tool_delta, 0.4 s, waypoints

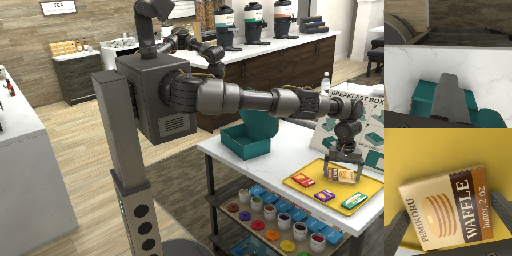R 537 702 971, 0 100 0, -92 0 40, 106. L 96 547 1502, 0 100 0, 91 0 41, 0. Base. Camera 719, -4 41 91, 99 10 0

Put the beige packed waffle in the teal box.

R500500500500500500492 L500500500500500500502 B500500500
